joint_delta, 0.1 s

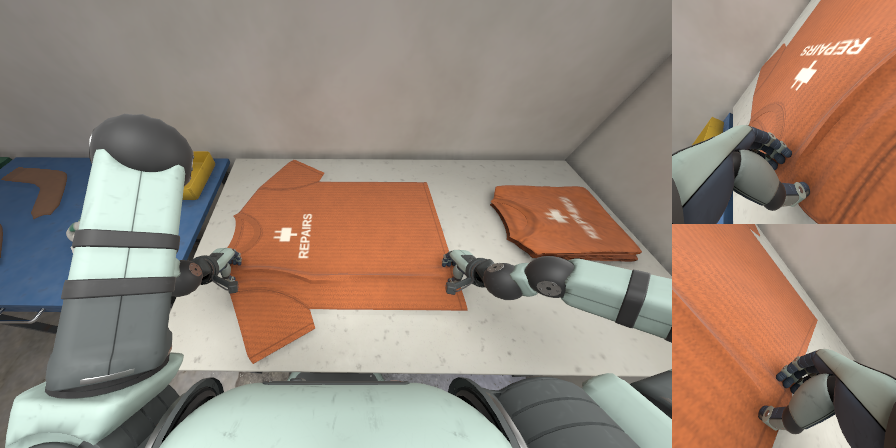R joints 147 75 4 134 30 36 -55, 389 -321 14, 1 0 -100, 100 -2 1, 36, tips 13 15 104, 17 63 106, 3 64 105, -10 65 102. L joints 120 -3 -37 135 -52 40 -33, 395 289 13, 0 0 -100, -100 2 0, 36, tips 13 -14 104, 17 -62 105, 4 -64 105, -10 -64 102. Torso joints 685. Base. Head 0 54. Camera 124 -1 609, 59 0 -81, 0 -100 0

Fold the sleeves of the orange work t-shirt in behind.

R489497505496496499499507t500496500i500503500m500501500r500499500 L495498502495505499507507t500504501i500495501m500498501r500500500 B500500500
